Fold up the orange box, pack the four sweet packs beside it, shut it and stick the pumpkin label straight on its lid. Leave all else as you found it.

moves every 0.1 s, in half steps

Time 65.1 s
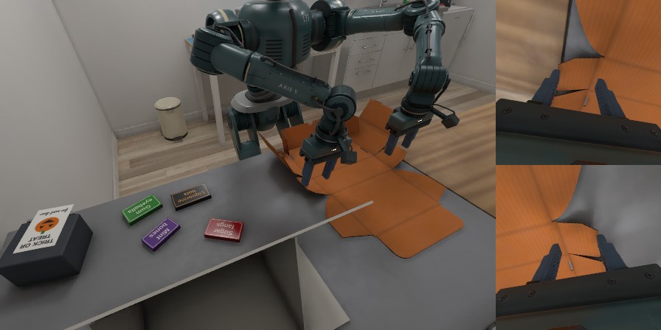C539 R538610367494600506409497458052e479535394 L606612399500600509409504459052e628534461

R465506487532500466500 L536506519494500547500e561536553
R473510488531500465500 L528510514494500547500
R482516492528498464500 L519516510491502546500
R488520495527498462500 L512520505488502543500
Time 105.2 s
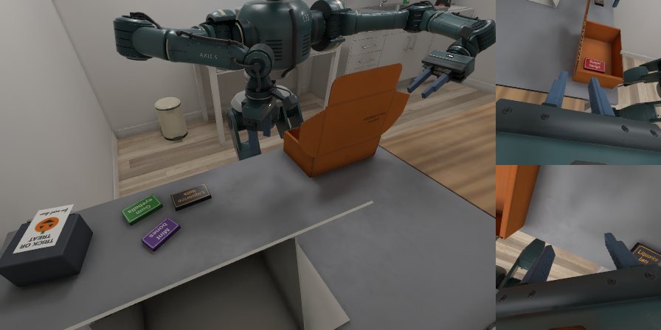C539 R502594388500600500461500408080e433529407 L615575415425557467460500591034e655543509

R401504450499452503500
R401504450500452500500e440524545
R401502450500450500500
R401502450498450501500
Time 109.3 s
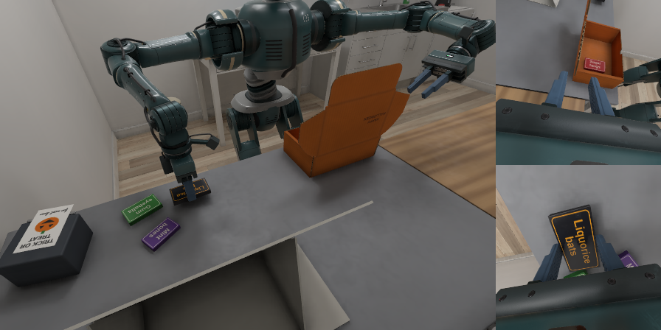C539 R455612365500600500540500408054e412544424 L615575415425557467460500591034e655543509

R527408515500516500500
R545412523500528500500
R564426533500540500500
R584452540500550500500
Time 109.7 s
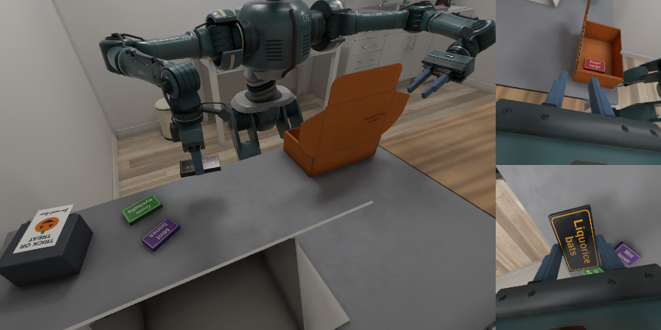C539 R466595371500600499518499402054e412541424 L615576415425557467460500592034e655543509

R594478546500558500500e532474466
R600492548502562499500e538472461
R600496548502562499500e542468461
R601498549500562500500
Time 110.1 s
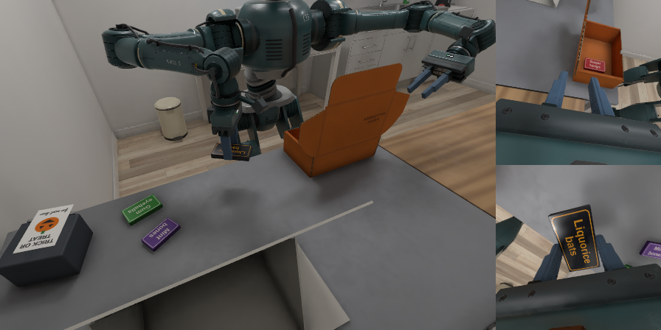C539 R487593381499600500474500403054e420536416 L615576415425557467460500591034e655543509

R601496549500562500500
R601496549499562498500
R600498548499562498500
R600500545499560498500e584470458
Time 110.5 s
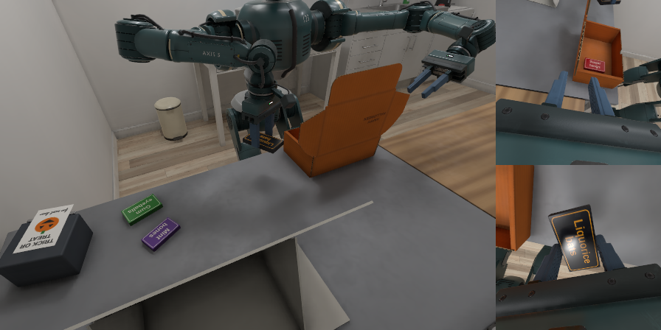C539 R508592391499600499435499424054e434530407 L615575415425557467460500591034e655543509

R604500543501556497500e595468461
R603502541502546499500
R605504540500534500500
R605506538499526498500
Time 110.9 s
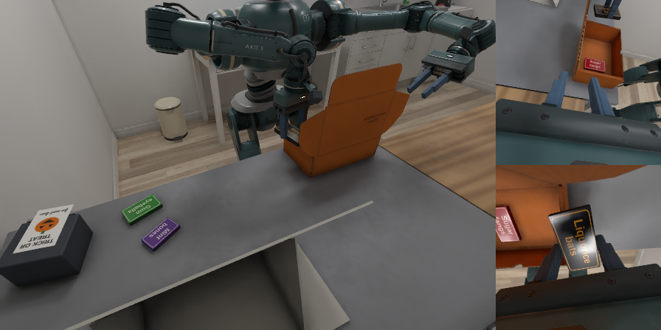C539 R531593400499600500415499447054e455524399 L615576415425557467460500591034e655543509

R605508533499524498500e606490485
R594526530499522498500e600498490
R578546525499518498500e586514494
R544572514e555532492
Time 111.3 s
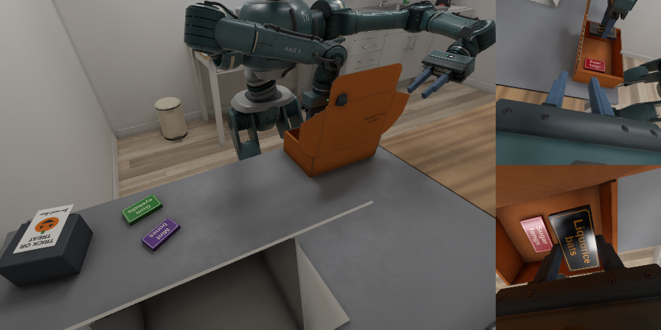C539 R549600406499600500409499459054e476525397 L615576415425557467460500591034e655543509

R515590503e529544491
R500584500501500497500e514540492
R497568499
R499548498
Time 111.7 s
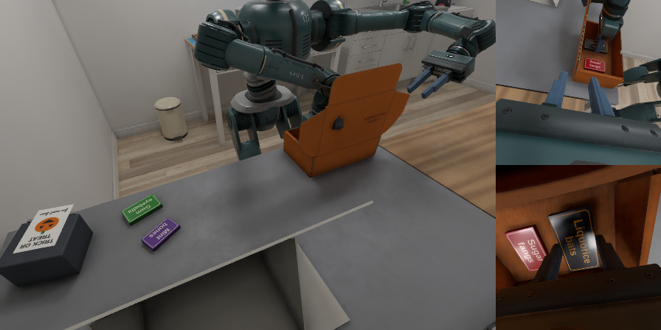C539 R550616406500600500408500460054e481533395 L615576415425557467460500591034e655543509

R500534500500500500510
R500516500500500500505
hold
hold
R500500500500500500510
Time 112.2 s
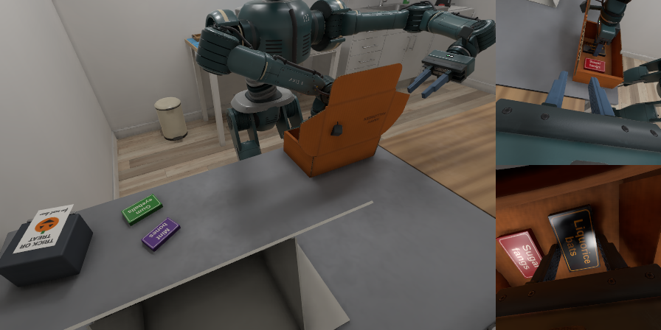C539 R550619406500600500408500460059e482535395 L615575415425557467460500591034e655543509

hold
hold
hold
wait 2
R498454501
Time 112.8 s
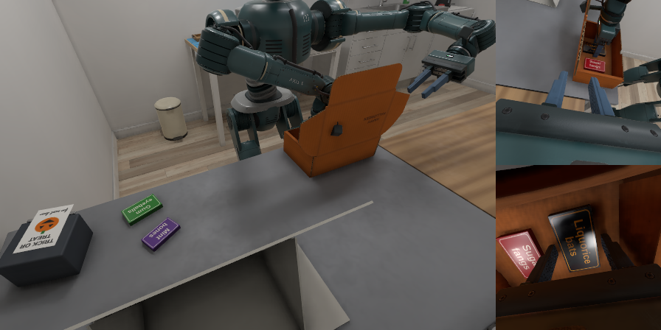C539 R550619406500600500408500460069e482535395 L615576415425557467460500591034e655543509

R497410502
R491390500
R480400497501500502514e467446511
R454432487501498502500
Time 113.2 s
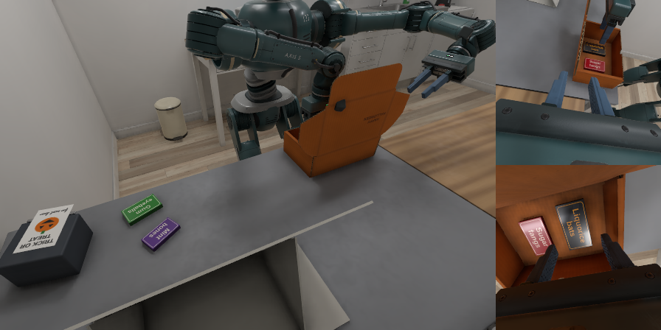C539 R548599406500600500408500460073e476525396 L615575415425557467460500592034e655543509

R426464474500494500525
R404486466500492500500
R396494461501492502519
R396498461501492502500e399510524
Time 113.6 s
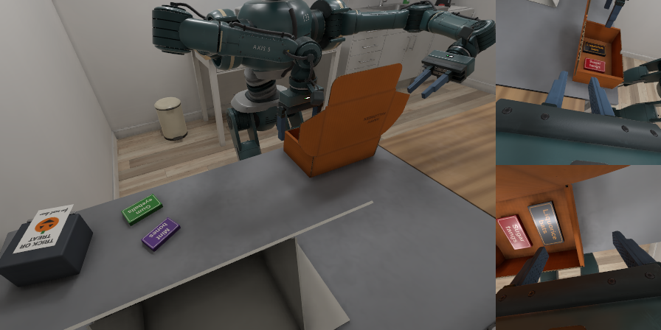C539 R529594399500600500411500455107e456525398 L615576415425557467460500592034e655543509

R398500460501492502500e400512530
R397500459500492500500e404516537
R396500457498494501500e409524541
R398500456498494501500e417528544
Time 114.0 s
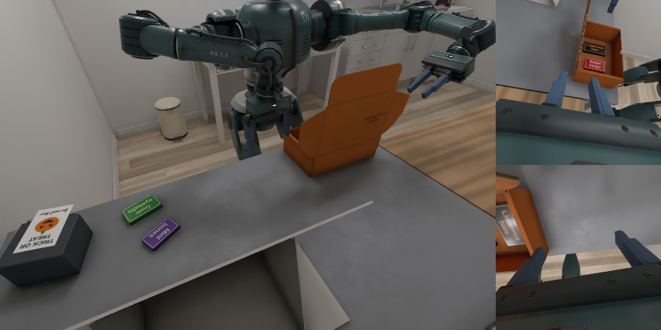C539 R508594391501600500413501450110e435528406 L615576415425557467460500591034e655543509

R400502455501492502500e422532545
R399502453501492502500e434528546
R399502453501494502500
R399500453498494501500
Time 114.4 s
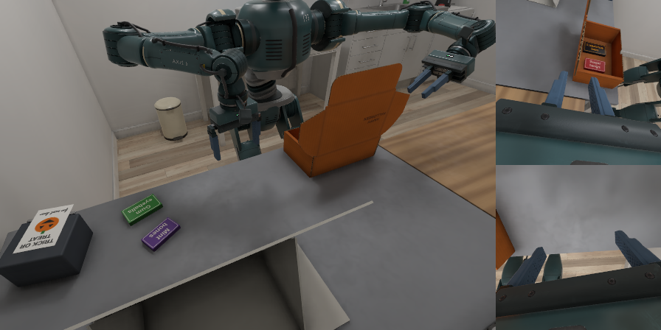C539 R486595381500600500416501446110e420535416 L615575415425557467460500591034e655543509

R399502453498492501500
R399502453498492501500
R400502455501492502500
R400502455501492502500
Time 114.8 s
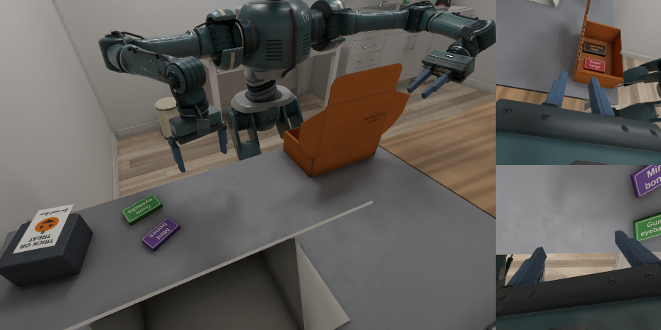C539 R464595372500600500419501441110e412541425 L615576415425557467460500591034e655543509

R399502453498494501500
R399502453498494501500
R399504453501492502500
R400508452501492502500
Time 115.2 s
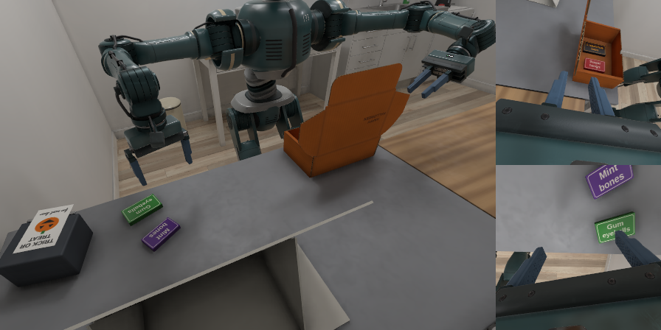C539 R443596362500600501423501437110e409543429 L615575415425557467460500591034e655543509

R404516455498492501500
R420530462498492501500
R441540471498492501500
R470530482
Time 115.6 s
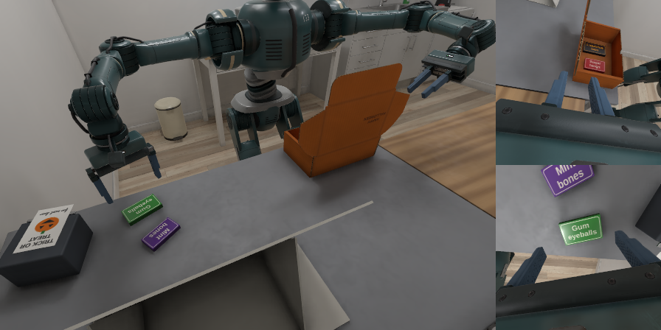C539 R425601355500600500426501432110e409544427 L615575415425557467460500591034e655543509

R490512494
hold
hold
R501536506
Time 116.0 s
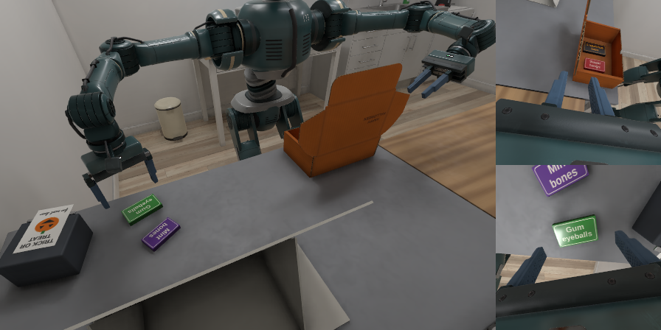C539 R424603354500600500427500432110e410544427 L615575415425557467460500591034e655543509

R502570512500502500500
R501576513
R501560506500500500489
R501544502
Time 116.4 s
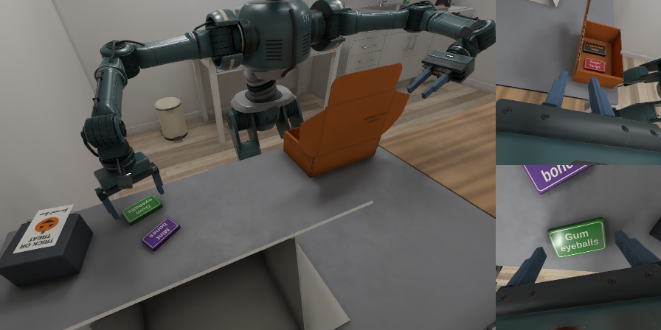C539 R424617356500600500426500433107e409546427 L615575415425557467460500591034e655543509

R500530500
R500516500
hold
hold
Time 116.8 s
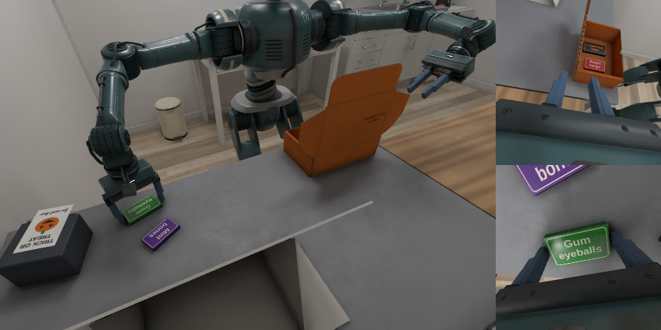C539 R424621356500600500426500432099e410546427 L615576415425557467460500591034e655543509

R500498500500500500485
hold
R500500500
hold
hold
R500500500500500500492
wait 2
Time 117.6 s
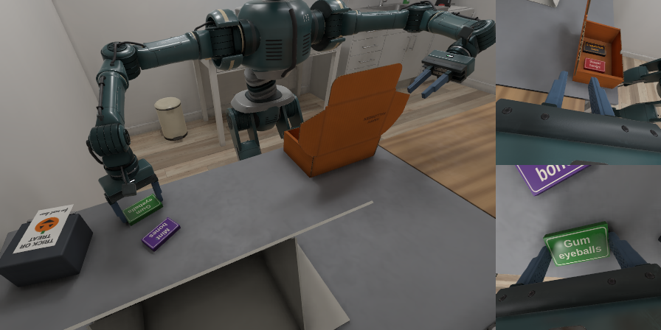C539 R424620356500600500426500432089e410546427 L615576415425557467460500591034e655543509

R500474500
R504446503
R514420504500502500500
R525410509
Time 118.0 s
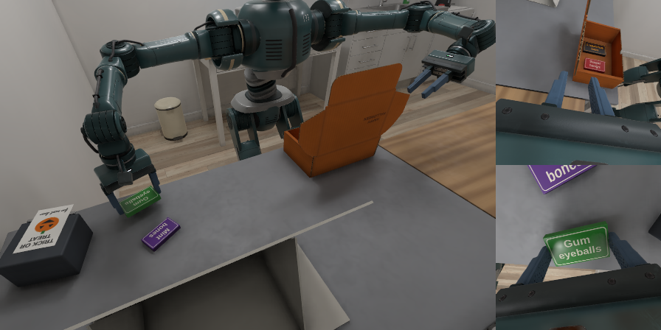C539 R425611356500600500426500433089e409546429 L615575415425557467460500592034e655543509

R543410515500504500500
R559422524500506500500
R577448533500508500500
R590474539502508499500
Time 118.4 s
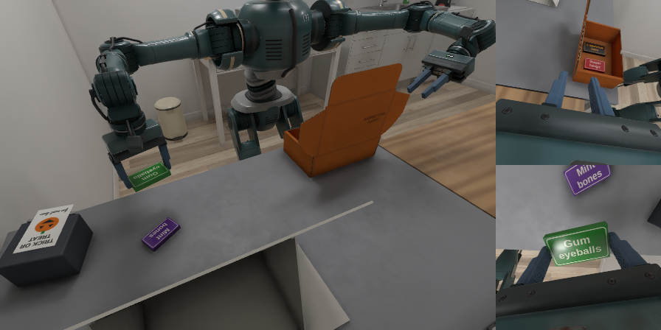C539 R437595361500600499423499436089e408545430 L615575415425557467460500592034e655543509

R597490542502508499500
R599496543502508499500
R599498543502508499500e518486479
R601498542502508499500e521480472
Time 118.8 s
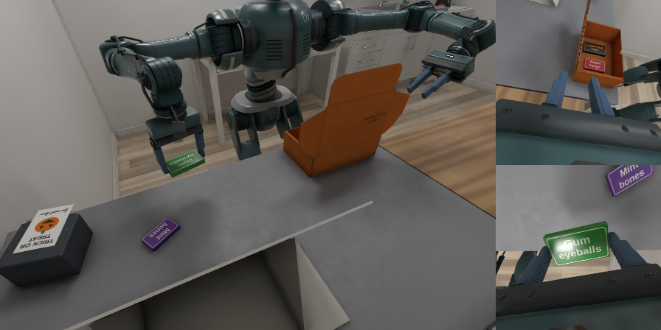C539 R458593370499600500420500441089e410543427 L615575415425557467460500592034e655543509

R601498542500510500500e525480468
R599498543500510500500e532482462
R599498543501508497500e537482459
R599498543501508497500e541476459
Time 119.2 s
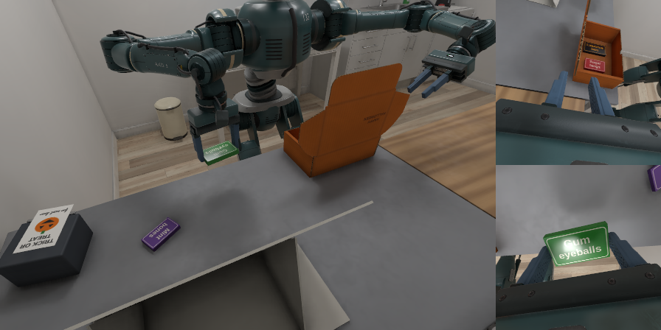C539 R479593379499600500416499446089e417539419 L615575415425557467460500592034e655542509

R598498544500508500500
R597496542500508500500
R598498542502508499500
R598500542501508497500
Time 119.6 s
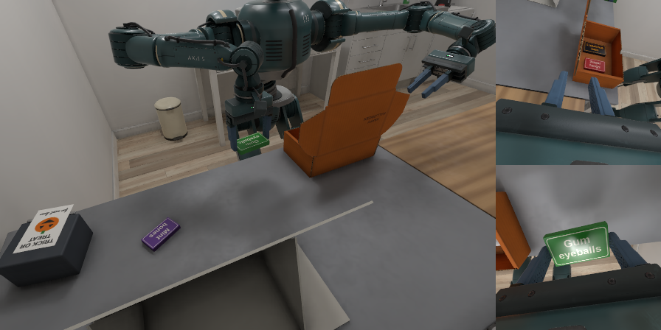C539 R500592388499600500413499451089e429534409 L615575415425557467460500591034e655543509

R598500542499508498500
R600500541499508498500e587476459
R601502538500508500500e598476462
R602504535e599482468
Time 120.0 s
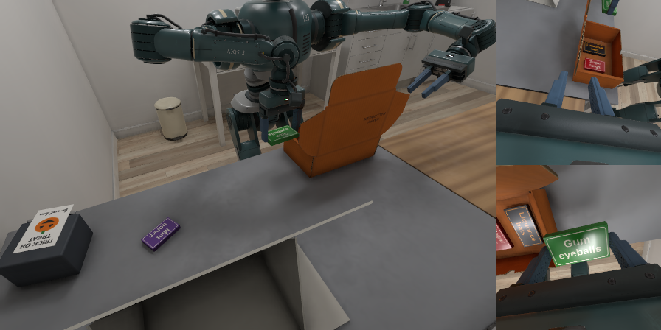C539 R521592396499600500410499457089e448529400 L615575415425557467460500591034e655543509

R602504535502504499500e600492474
R601506533e599494481
R595518532499504498500e601502488
R586534528e592512493
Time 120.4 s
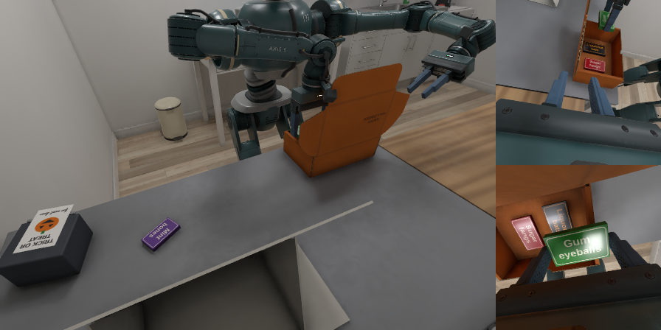C539 R542595403499600500409500459089e469528396 L615576415425557467460500591034e655543509

R554562518e561526494
R522582506
R503578501
R500562500
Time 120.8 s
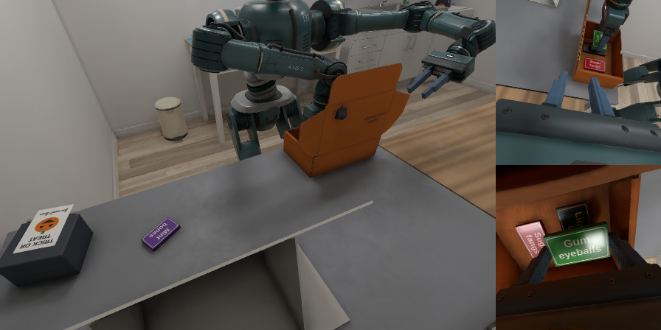C539 R550609406500600500409500460089e479535394 L615576415425557467460500591034e655543509

R500544500
R498530501500500500510
R497514499500500500505
hold
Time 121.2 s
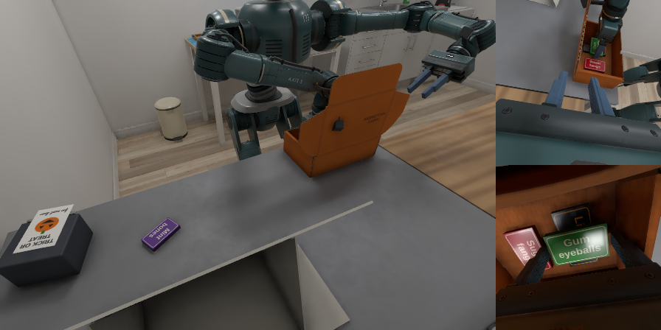C539 R550616406500600500409500460096e480539394 L615575415425557467460500591034e655543509

R500502500
R500500500500500500510
R500500500
hold
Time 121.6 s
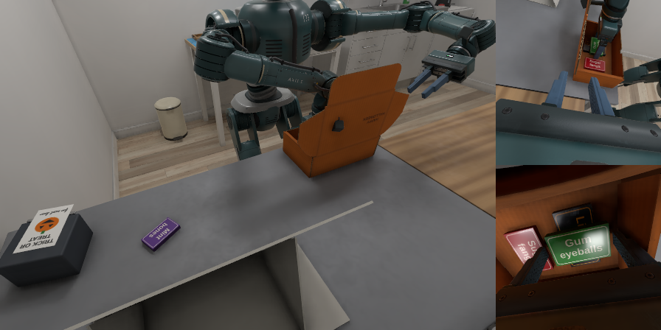C539 R550616406500600500408500460104e480539394 L615576415425557467460500591034e655543509

hold
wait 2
R498454501
R497410502500500500495e485450506
R480396497500504500500e468440509
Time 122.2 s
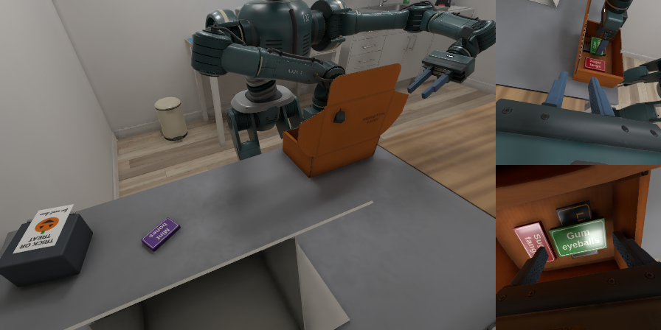C539 R549607406500600500408500460099e478534394 L615576415425557467460500592034e655543509

R460412490500510500488
R430446477500518500500
R406478467500524500485
R395496460501526502500
